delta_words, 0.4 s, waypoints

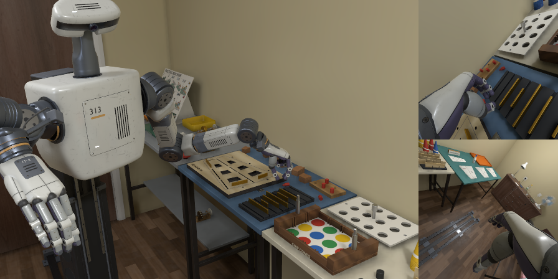R -290 382 634, 0 100 0, 76 0 -65, 96, tips 15 -12 123, 21 106 124, 4 106 125, -13 107 122, -28 104 102. L 238 673 1431, 8 100 0, -99 8 -14, 13, tips 15 -33 124, 24 -61 125, 7 -61 125, -10 -40 66, -22 -39 59. Base. Camera 751, -2 34 94, 100 5 0

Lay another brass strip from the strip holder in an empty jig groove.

R right 0 tipaway 0 L right 19 down 16 near 41 ccw 22 tipleft 1 open 1t500500500i500500500m500500500r500500500l501500500 B500500500
